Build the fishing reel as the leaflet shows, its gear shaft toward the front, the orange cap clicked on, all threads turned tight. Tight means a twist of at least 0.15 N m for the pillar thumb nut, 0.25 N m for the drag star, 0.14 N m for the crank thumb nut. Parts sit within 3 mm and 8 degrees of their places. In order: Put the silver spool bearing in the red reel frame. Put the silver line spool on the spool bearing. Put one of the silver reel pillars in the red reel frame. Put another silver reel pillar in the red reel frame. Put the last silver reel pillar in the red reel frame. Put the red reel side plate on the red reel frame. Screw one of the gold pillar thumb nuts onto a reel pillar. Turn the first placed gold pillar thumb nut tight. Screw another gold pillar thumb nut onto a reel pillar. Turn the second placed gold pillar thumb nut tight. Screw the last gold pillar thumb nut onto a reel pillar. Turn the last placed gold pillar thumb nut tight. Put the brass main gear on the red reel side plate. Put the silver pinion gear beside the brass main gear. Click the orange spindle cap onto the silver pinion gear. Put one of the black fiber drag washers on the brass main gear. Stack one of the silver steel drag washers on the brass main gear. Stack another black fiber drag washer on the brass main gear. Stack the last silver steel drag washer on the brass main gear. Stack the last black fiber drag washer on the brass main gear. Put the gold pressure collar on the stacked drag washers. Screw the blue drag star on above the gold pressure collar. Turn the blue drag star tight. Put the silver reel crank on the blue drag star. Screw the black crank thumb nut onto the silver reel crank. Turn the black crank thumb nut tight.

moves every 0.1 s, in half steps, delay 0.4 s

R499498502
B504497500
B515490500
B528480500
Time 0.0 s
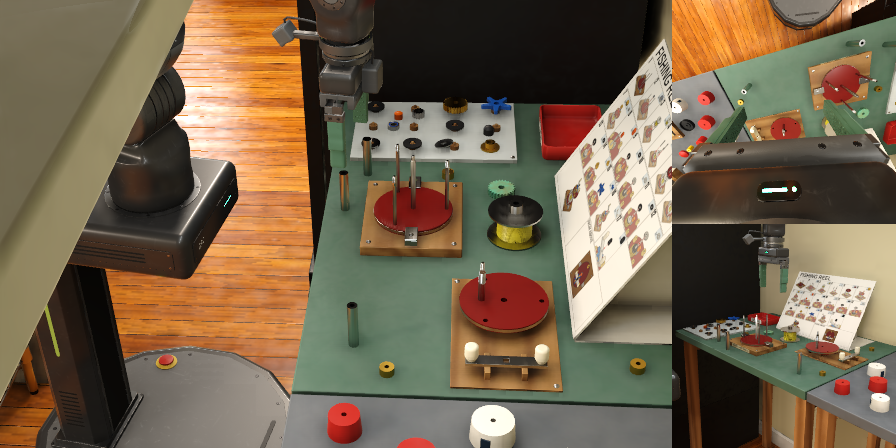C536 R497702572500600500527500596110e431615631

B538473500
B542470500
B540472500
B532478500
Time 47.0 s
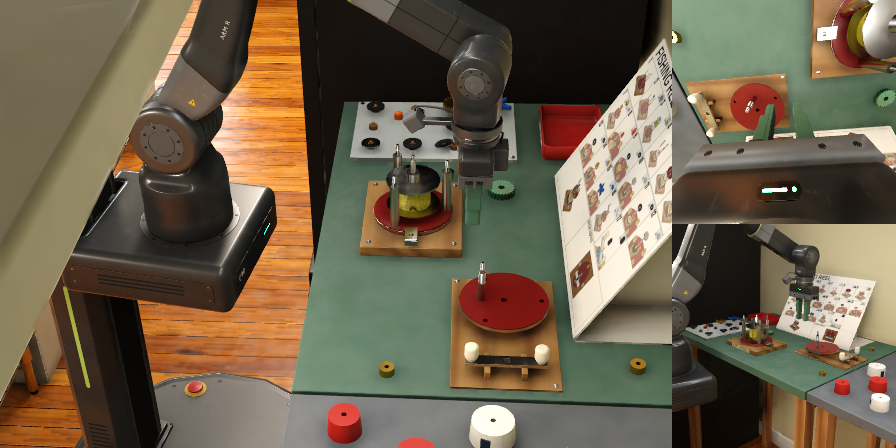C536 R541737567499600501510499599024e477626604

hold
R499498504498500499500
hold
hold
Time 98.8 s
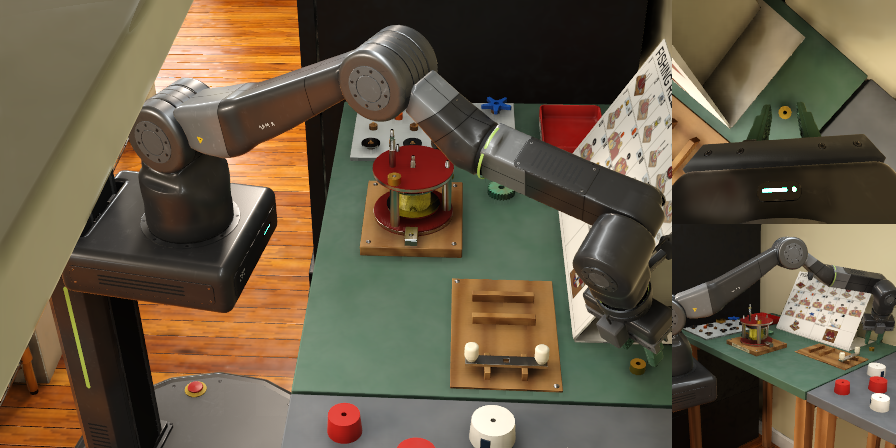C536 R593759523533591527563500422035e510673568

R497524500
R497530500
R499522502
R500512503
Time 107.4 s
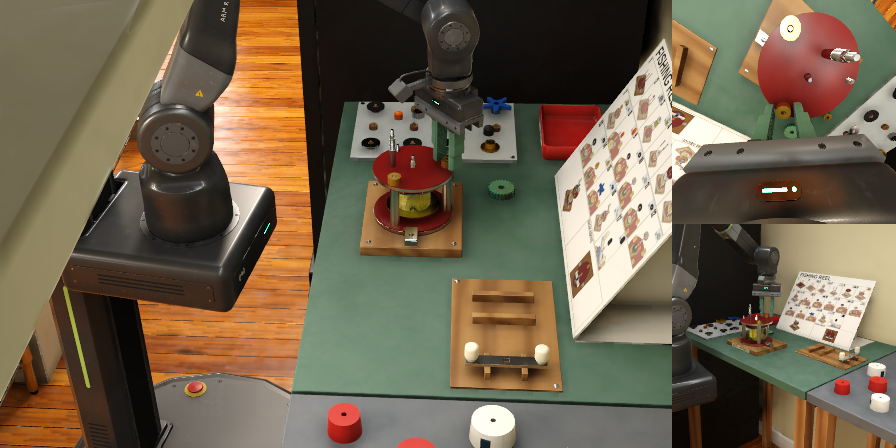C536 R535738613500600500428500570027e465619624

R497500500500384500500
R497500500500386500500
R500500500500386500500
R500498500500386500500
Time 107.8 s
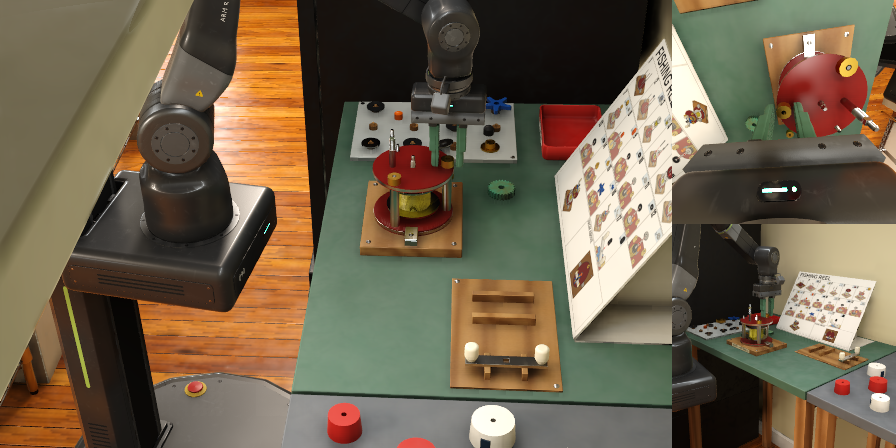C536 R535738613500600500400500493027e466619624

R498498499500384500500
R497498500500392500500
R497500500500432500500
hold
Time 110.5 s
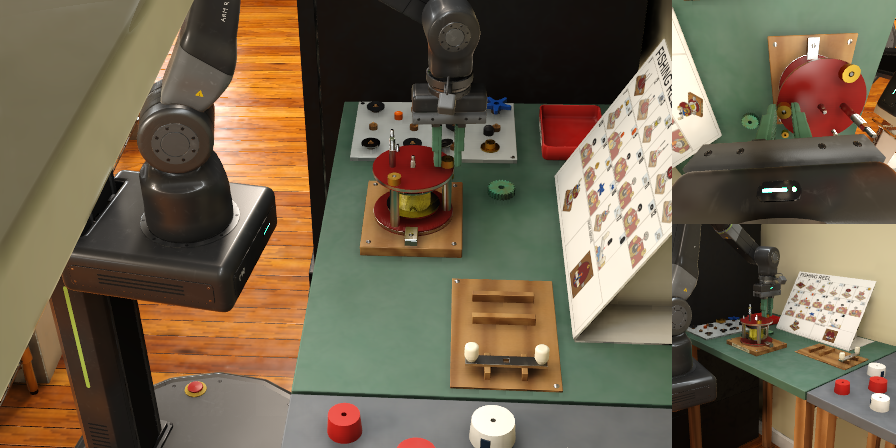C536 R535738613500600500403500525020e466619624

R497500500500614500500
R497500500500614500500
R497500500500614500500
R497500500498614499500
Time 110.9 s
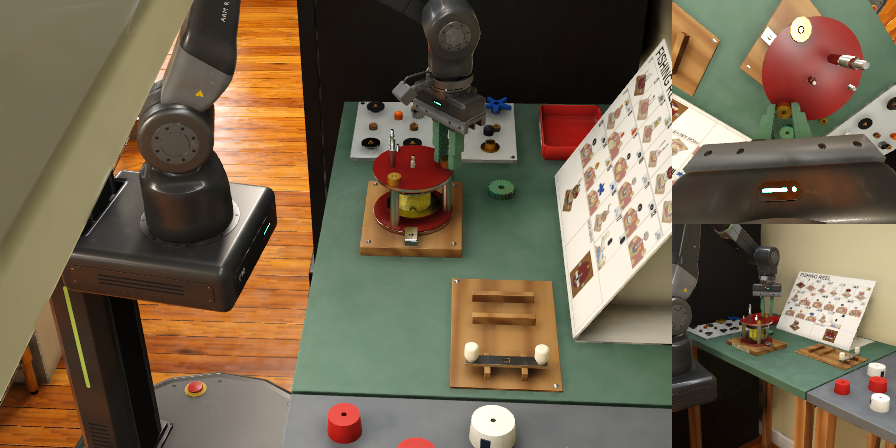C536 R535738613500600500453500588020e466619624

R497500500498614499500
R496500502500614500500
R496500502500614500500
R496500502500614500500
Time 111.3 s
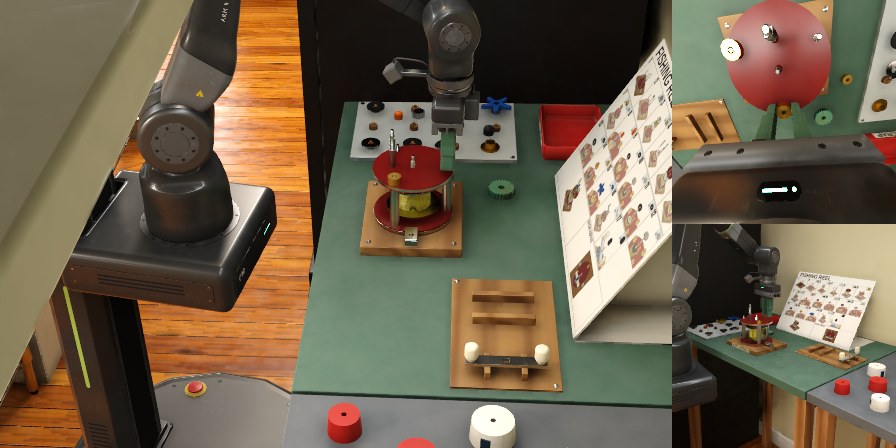C536 R535738613500600500535500594020e466619624

R496500502500614500500
R496500502500614500500
R496500502500612500500
R499500502500612500500
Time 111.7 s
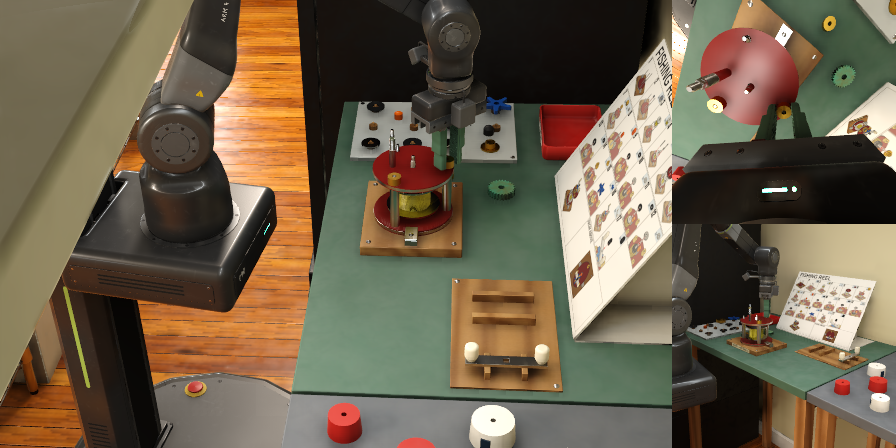C536 R535738612500600499593500537020e466619624

R499500502500614500500
R499500502498614499500
R499502502498614499500
R499500502500590500500
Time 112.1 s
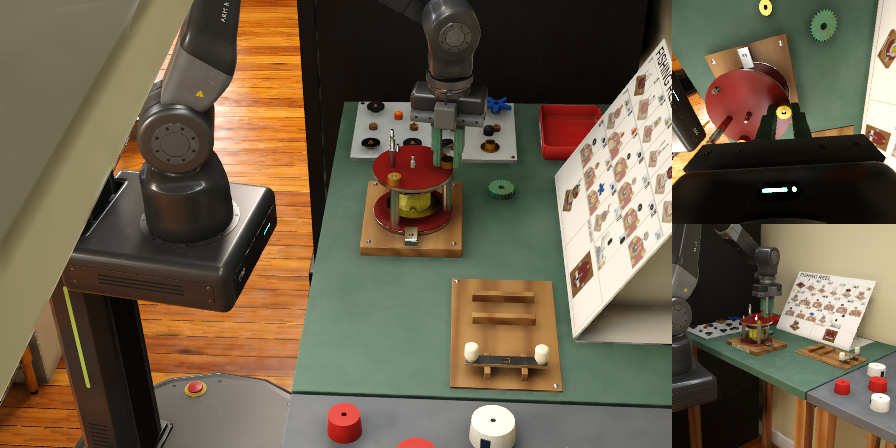C536 R535738612500600500590500457020e466619624

R499500502500544500500
hold
hold
R499500502500500500510
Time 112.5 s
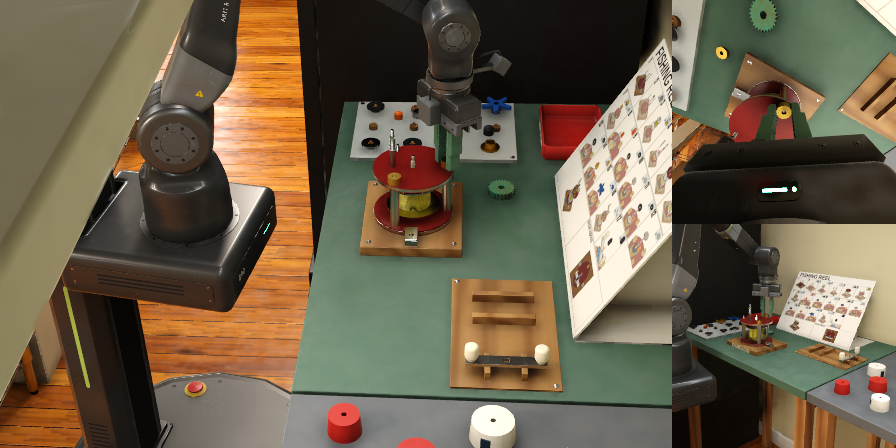C536 R535738613500600500534500406020e466619624

R499500502500500500507
hold
hold
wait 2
R498500499501492498500
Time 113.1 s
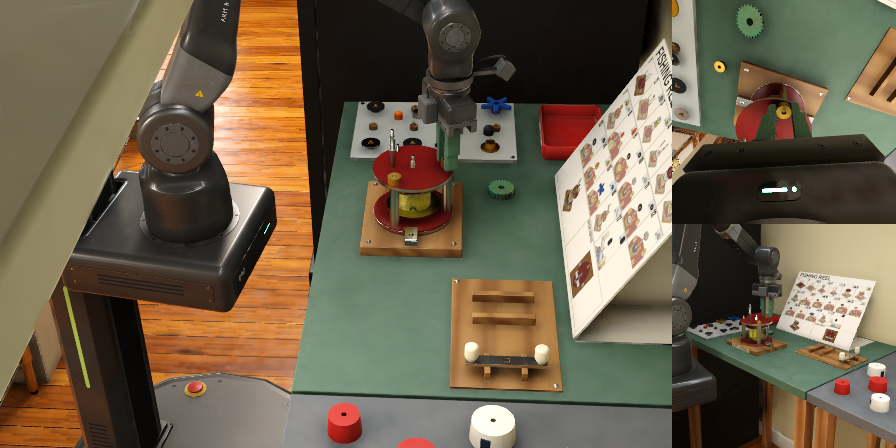C536 R535738613500600500529500404020e466619624

R498500499501452498500
R497498500500406500500
R497498500500384500500
R498498499500380500500
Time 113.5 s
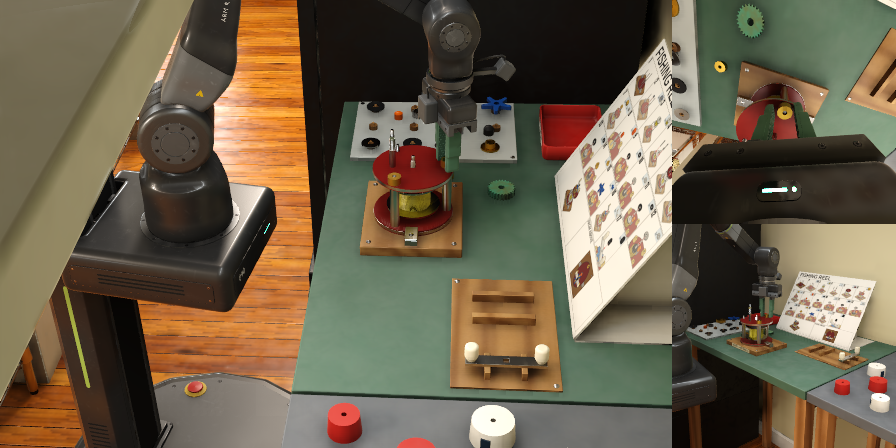C536 R535739613500600500531500405027e466619624

R498500499500378500500
R497500500500378500500
R497498500500380500500
R498498499500380500500
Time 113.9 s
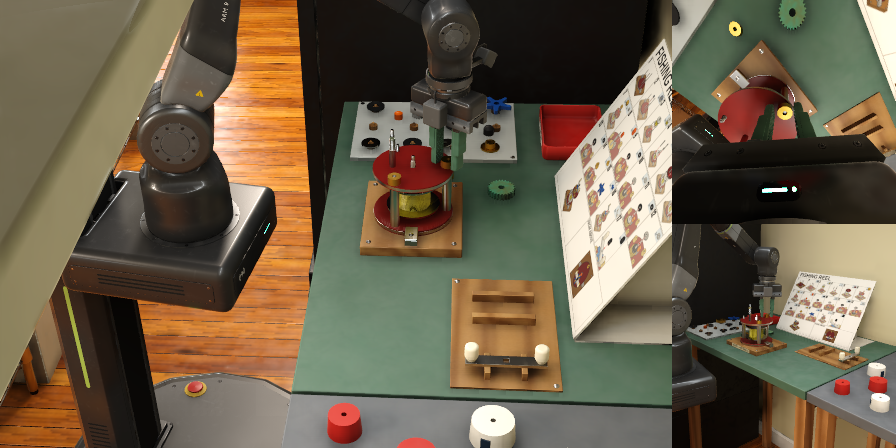C536 R535739613500600500588500453027e466619624

R500498500500378500500
R500500500500378500500
R497500500500380500500
R497500500499380502500
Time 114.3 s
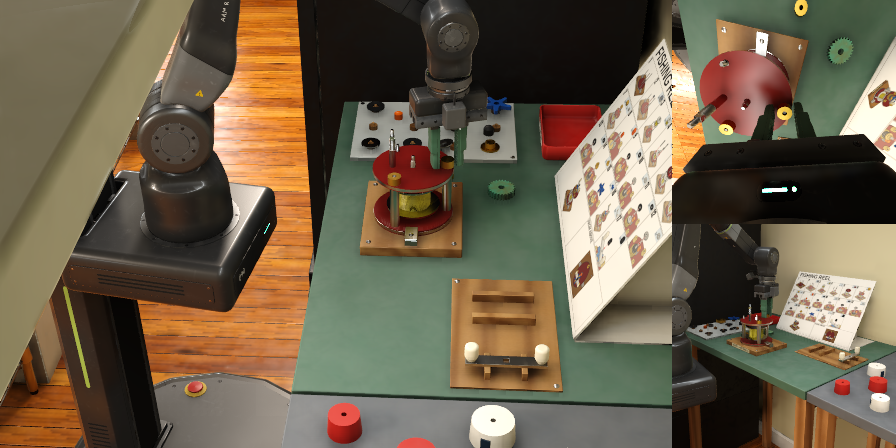C536 R535739613500600500592500539027e466619624

R498498499499378502500
R498498499502378501500
R498498499502380501500
R499500502500380500500
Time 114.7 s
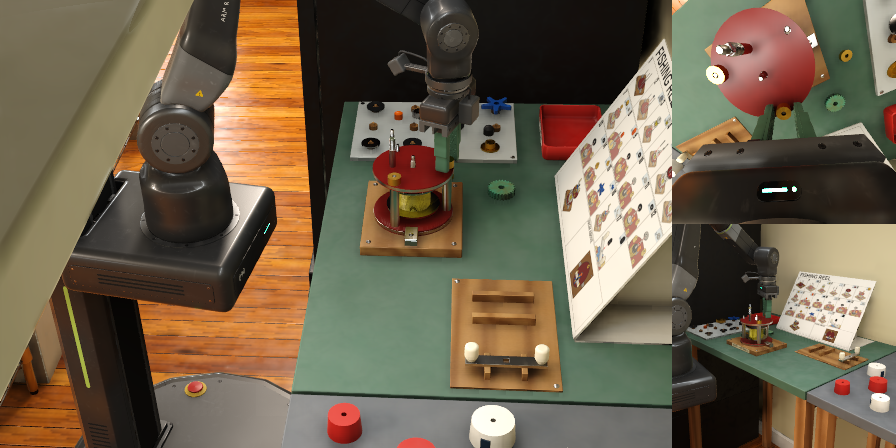C536 R535739613501600500528500596027e466619624

R499500502500378500500
R497498500500378500500
R498498499500380500500
R498498499500380500500
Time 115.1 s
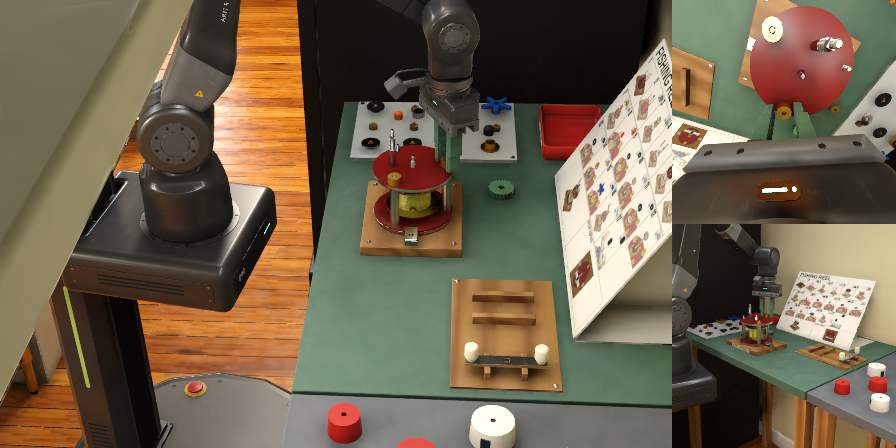C536 R535739613500600500443500582027e466619624

R498500499500380500500
R497498500500378500500
R497498500500378500500
R500498500500388500500
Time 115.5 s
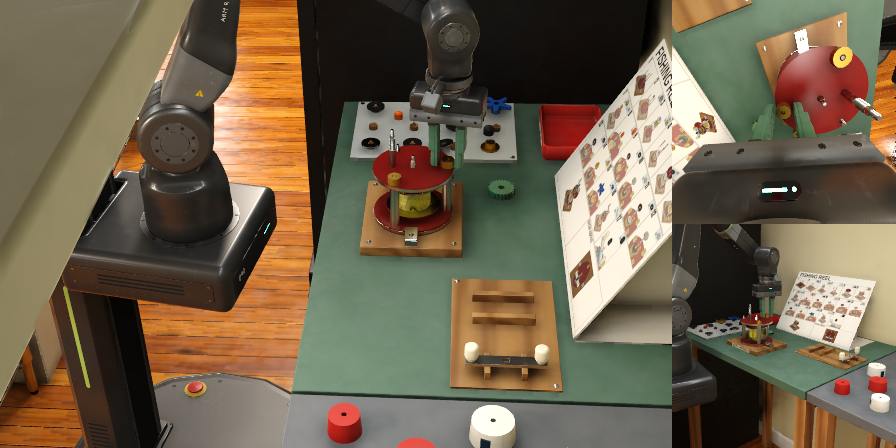C536 R535739613500600500400500507027e466619624

R500500500500428500500
hold
hold
hold
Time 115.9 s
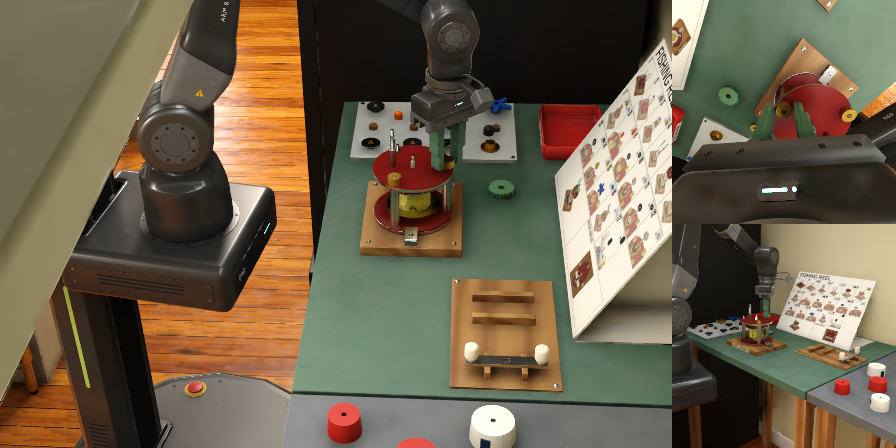C536 R535738613500600499430500429027e466619624

R498498499501500498473
hold
hold
R497500500
hold
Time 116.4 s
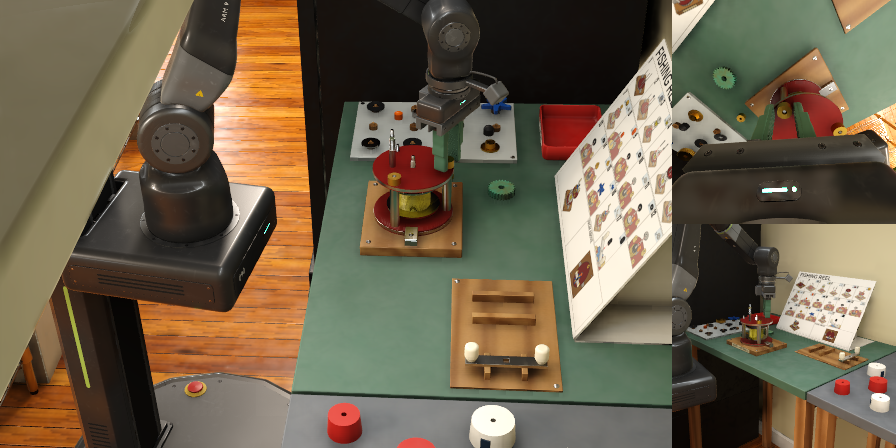C536 R535739613500600500439500421027e466619624

hold
R497500500500526500500
R497500500500574500500
R497500500500608500500
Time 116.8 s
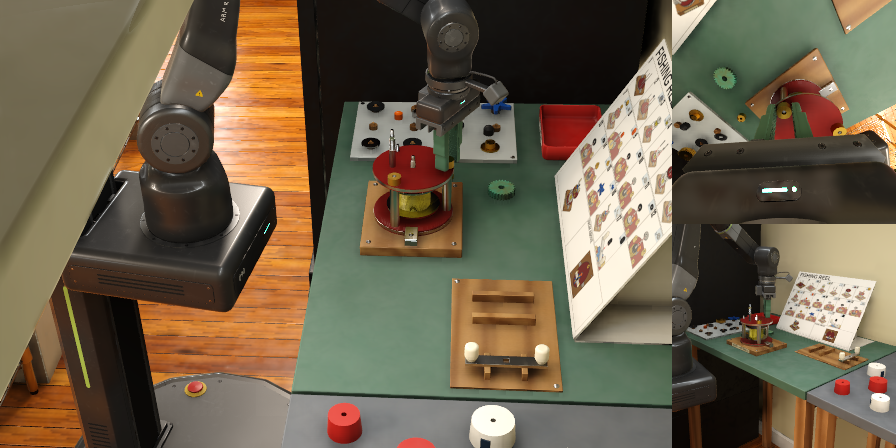C536 R535738613501600500439500421020e465619624

R497500500500620500500
R497500500500622500500
R497500500500622500500
R497500500500620500500
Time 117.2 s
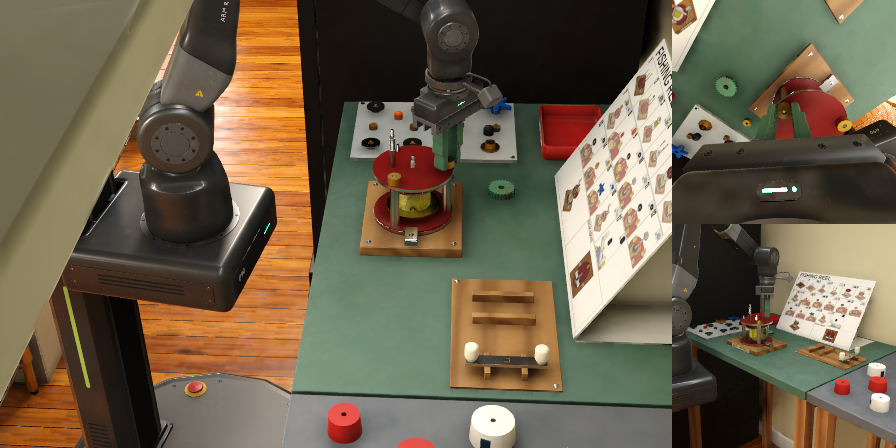C536 R535738613501600500416500446020e465619624

R497500500500620500500
R497500500500622500500
R497500500500622500500
R497500500500622500500
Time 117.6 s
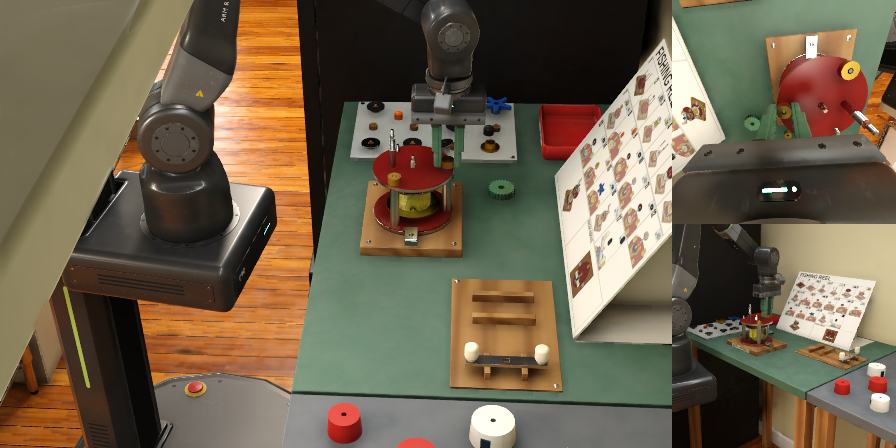C536 R535738613500600500405500532020e466619624

R497500500498620499500
R497500500498620499500
R497500500500622500500
R497500500500622500500
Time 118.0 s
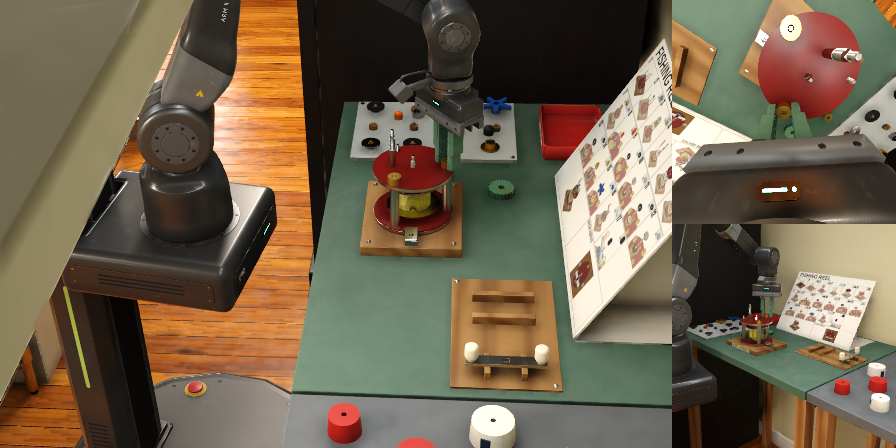C536 R535738613500600500465500594020e466619624

R497500500500620500500
R497500500500620500500
R497500500500622500500
R497500500498622499500
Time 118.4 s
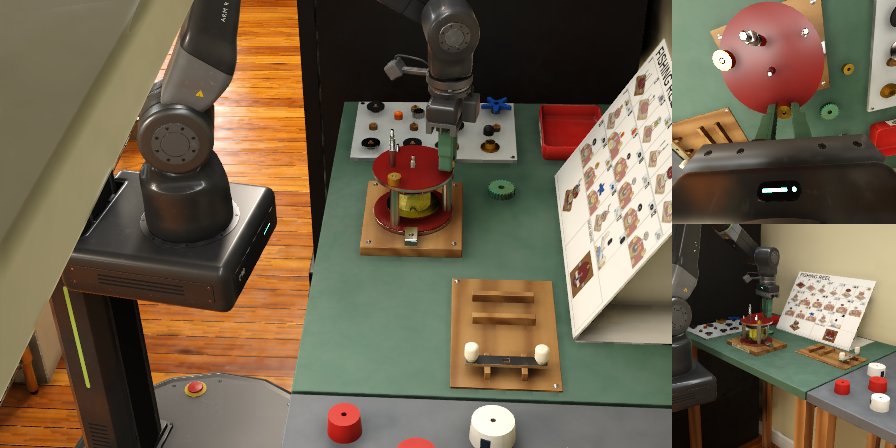C536 R535739613500600500551500586020e466619624

R497500500498622499500
R497500500500622500500
R497500500500620500500
R497500500500620500500
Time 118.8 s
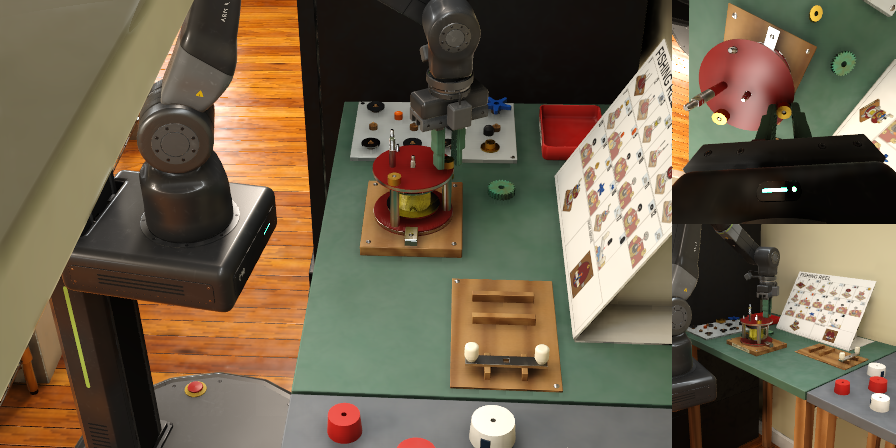C536 R535739613500600500599500515020e466619624

R499500502500622500500
R499500502498596499500
R499500502498548499500
hold
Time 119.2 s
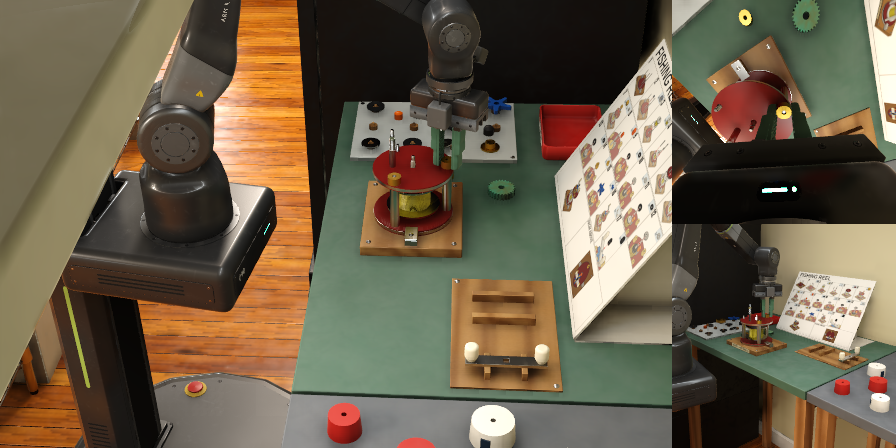C536 R535739613500600500574500433020e466619624

hold
R497500500501498498510
R497500500501498498507
hold
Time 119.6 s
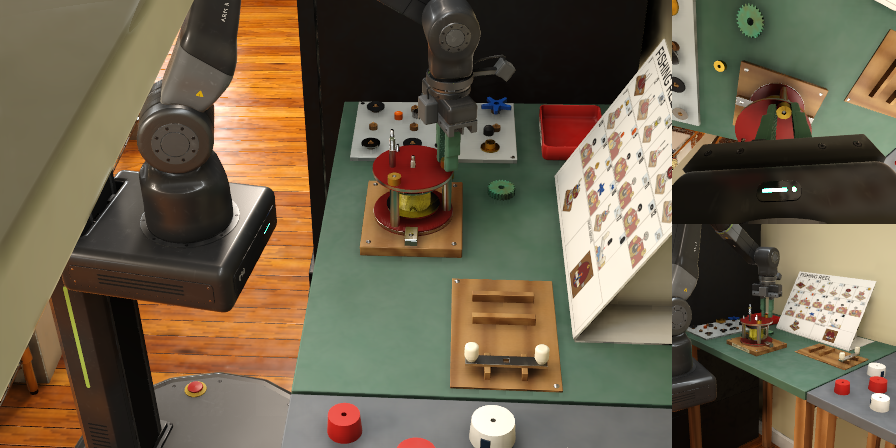C536 R535739613500600500528500404019e466619624

hold
hold
hold
R500498500500492500500
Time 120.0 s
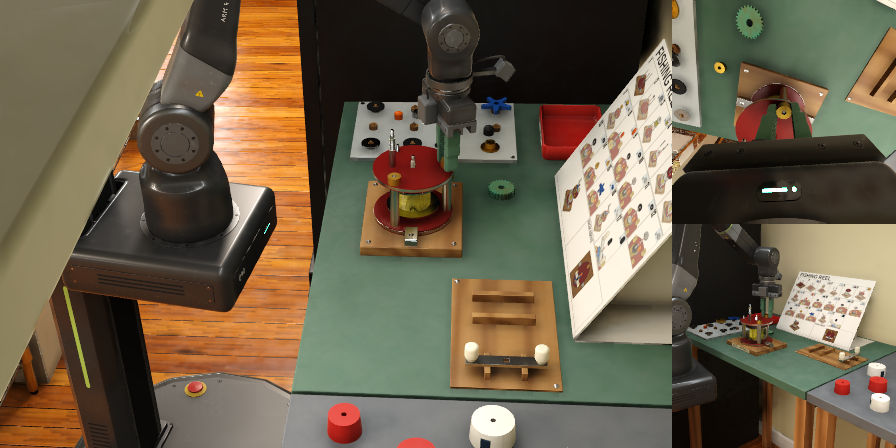C536 R535739613500600500529500404019e466619624

R500498500500452500500
R497498500500408500500
R497500500500386500500
R498500499500382500500
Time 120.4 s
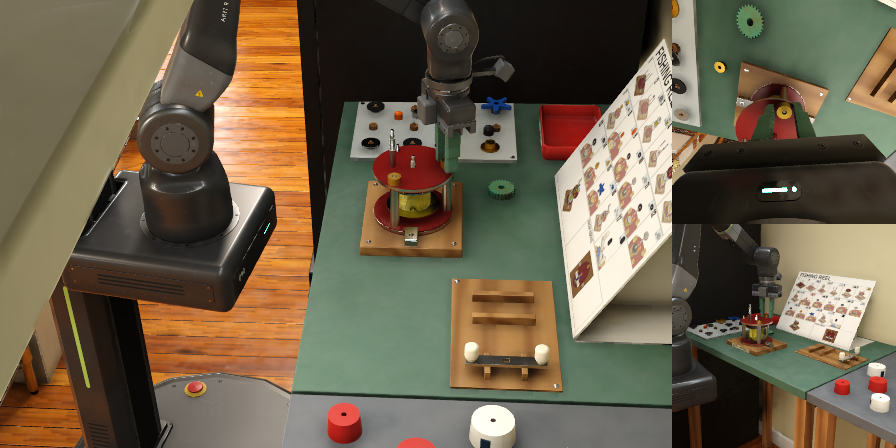C536 R535739613500600500529500404026e466619624

R500500500500380500500
R498498499500380500500
R497498500500382500500
R497498500500382500500
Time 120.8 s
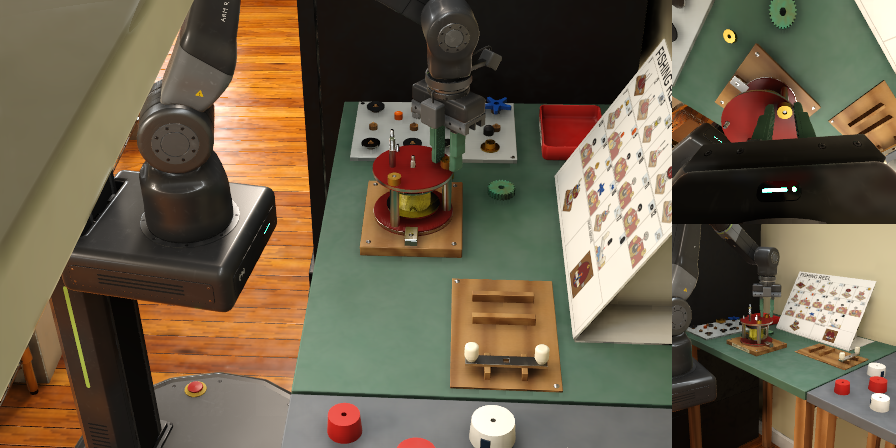C536 R535739613500600500582500442026e466619624

R499498502500380500500
R498500499500380500500
R498500499500382500500
R498500499499382502500
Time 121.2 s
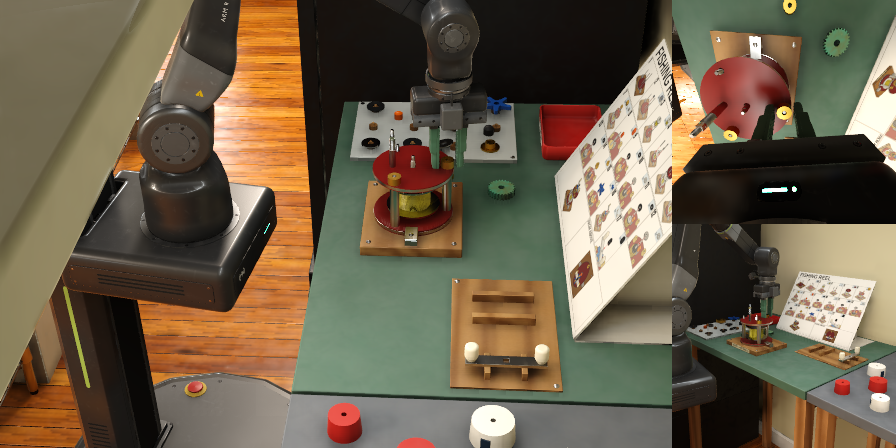C536 R535739613500600500597500526026e466619624

R499498502499382502500
R499498502500382500500
R498498499500380500500
R497500497500380500500
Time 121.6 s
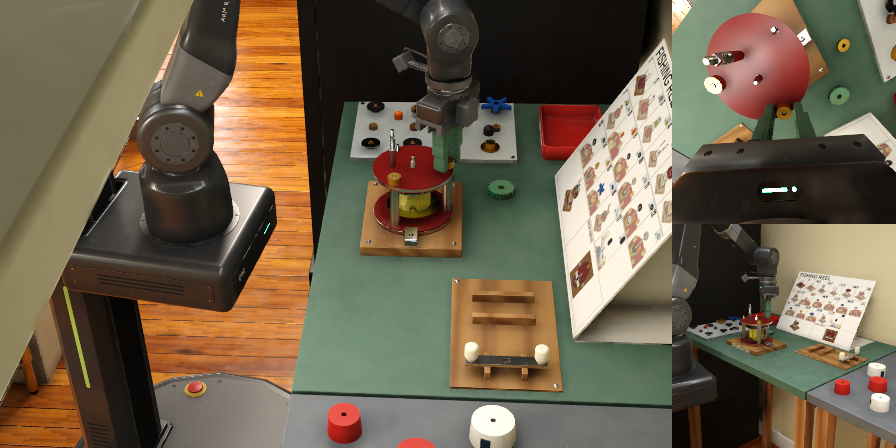C536 R535739613501600500542500591026e466619624

R498500499502382501500
R497498500500382500500
R499498502500380500500
R499498502500380500500
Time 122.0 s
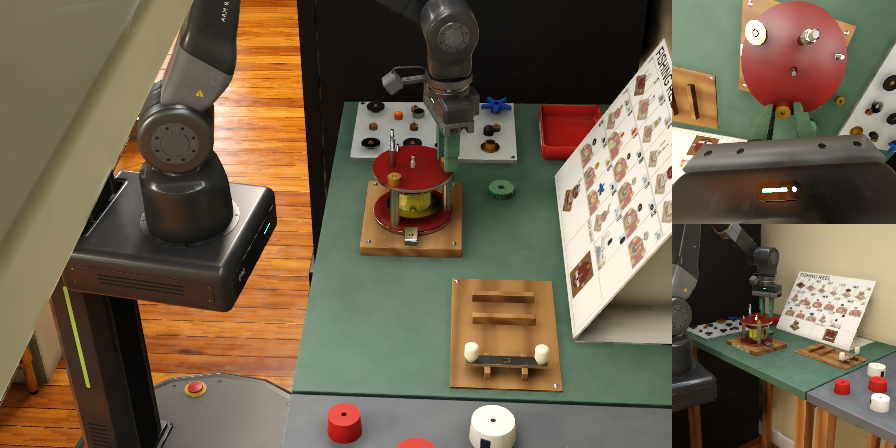C536 R535739613501600500457501590026e466619624

R498500499500382500500
R498500499500382500500
R498498499500382500500
R499498502500388500500
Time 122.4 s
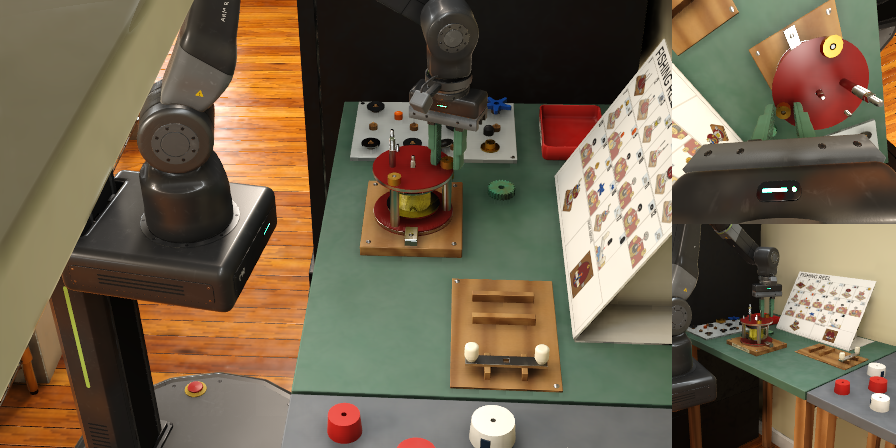C536 R535739613500600500403500525026e466619624

R497498500500430500500
R497500500500474500500
R498500499
hold
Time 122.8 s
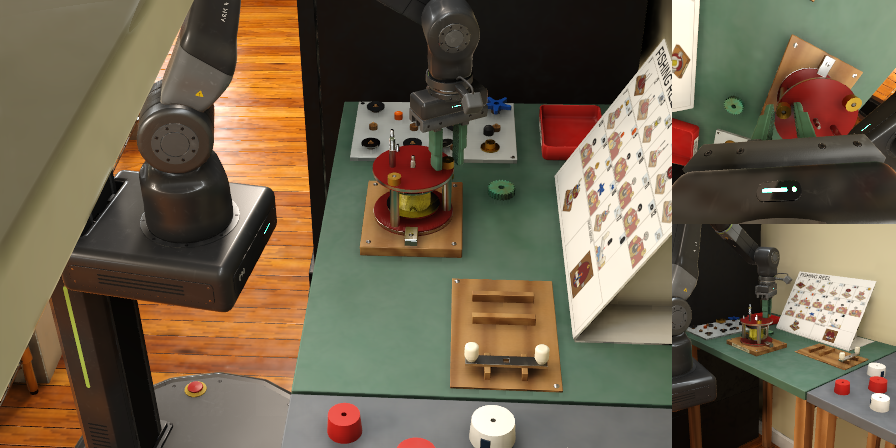C536 R535739613500600500418500443026e466619624

R500498500500500500473
hold
hold
hold
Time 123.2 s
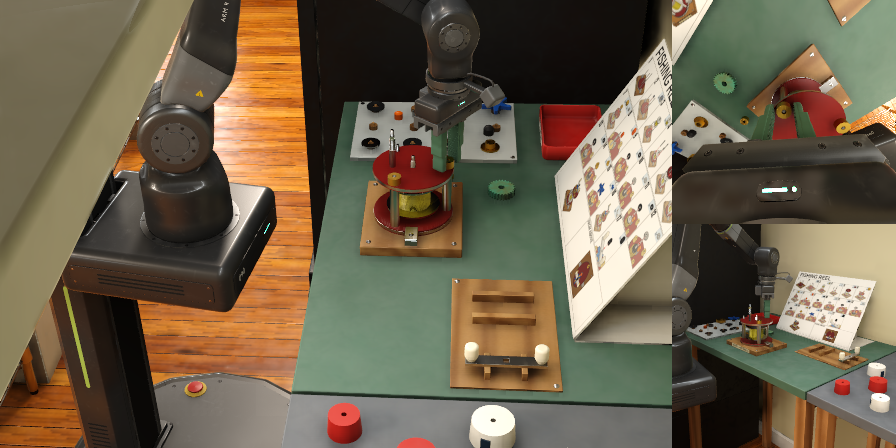C536 R535739613500600500432500427026e466619624

hold
hold
R497500500501508498500
R497500500501548498500
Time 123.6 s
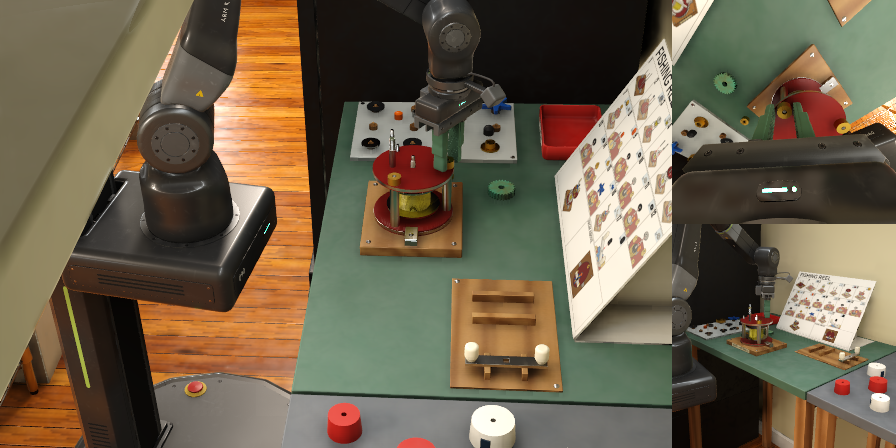C536 R535739613500600500432500427019e466619624

R497500500500592500500
R497500500500614500500
R497500500500620500500
R497500500498620499500
R497500500498620499500
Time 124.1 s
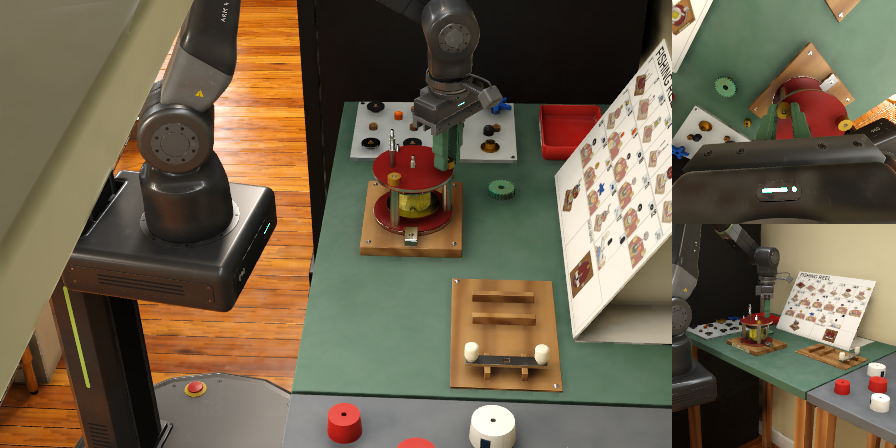C536 R535739613500600500417500444018e466619624

R497500500500618500500
R497500500500618500500
R497500500500620500500
R497500500500620500500
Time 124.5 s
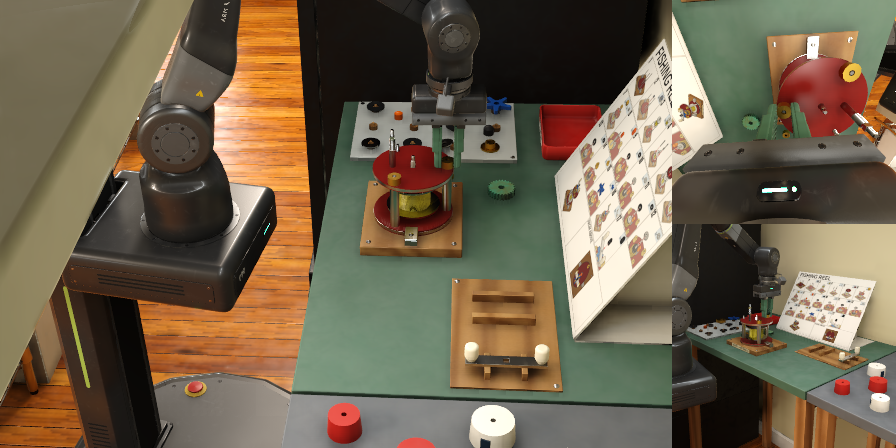C536 R535739613500600500404500528018e466619624

R497500500500618500500
R497500500500618500500
R497500500500620500500
R496500502500620500500
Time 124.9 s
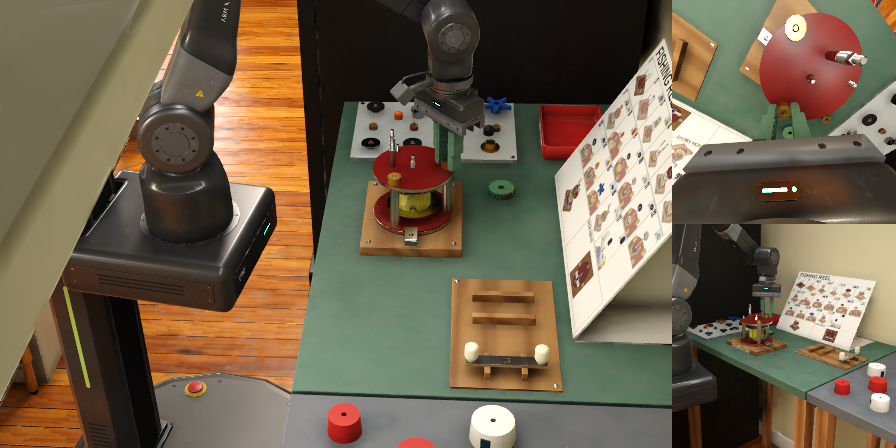C536 R535739613500600500460500592018e466619624

R496500502500620500500
R496500502498620499500
R496500502498618499500
R496500502500618500500
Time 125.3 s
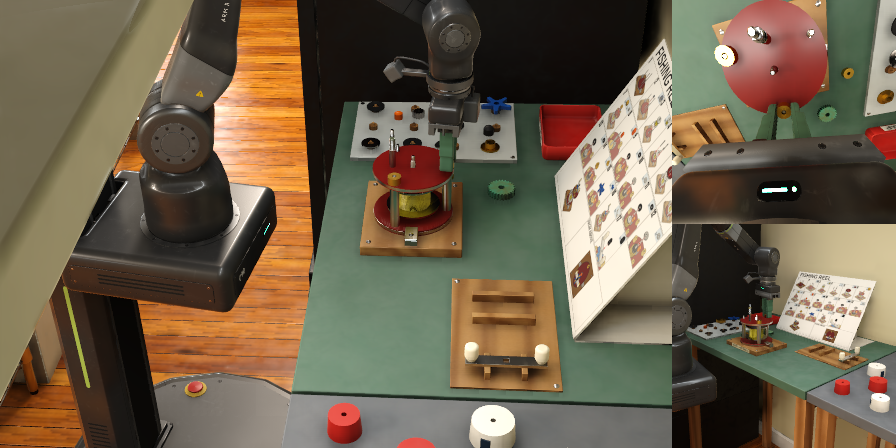C536 R535739612500600500545500589018e466619624

R496500502500620500500
R497500503500620500500
R497500503500618500500
R497500503500618500500
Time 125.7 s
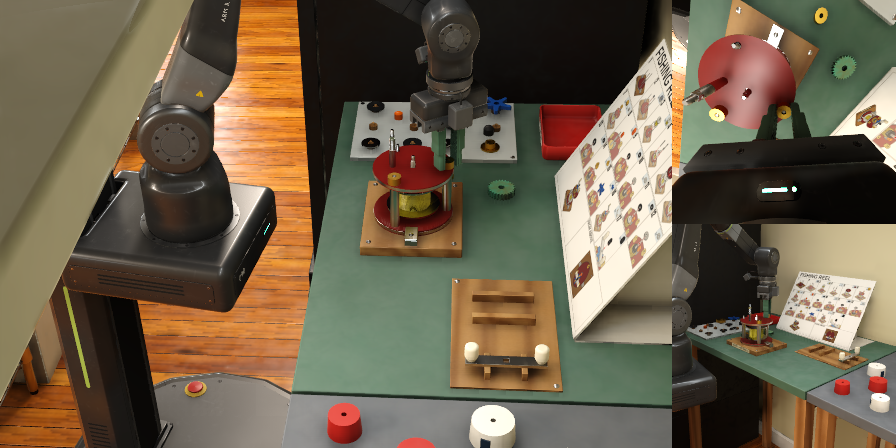C536 R535739612500600499597500523018e466619624

R499500502500620500500
R499500502500612500500
R499500502498570499500
R499500502498526499500
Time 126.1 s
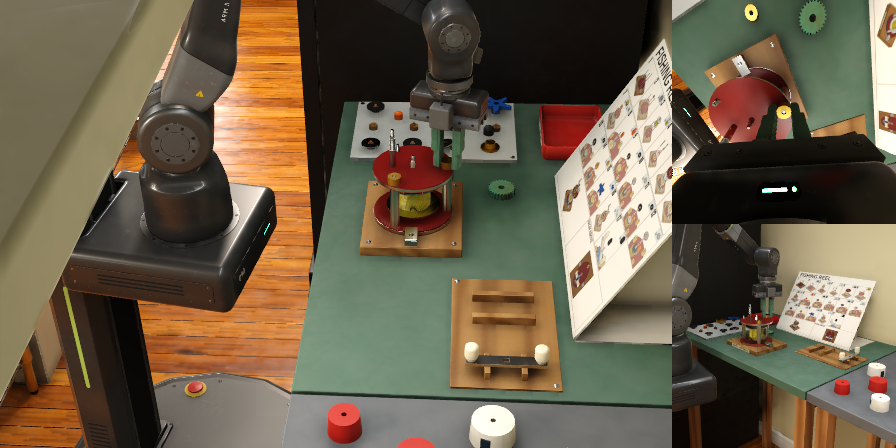C536 R535739612500600500580500440018e466619624

hold
hold
R499500502501500498510
R499500502501500498508
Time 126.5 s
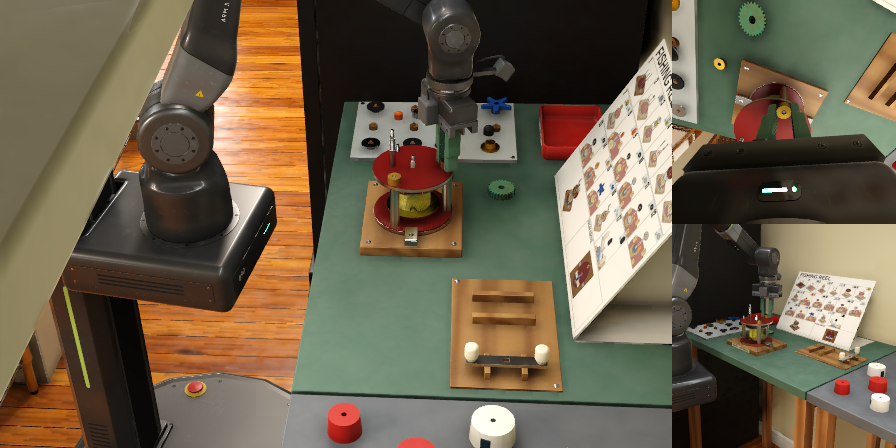C536 R535739613500600500529500404018e466619624

hold
R499500502500498500500
hold
hold
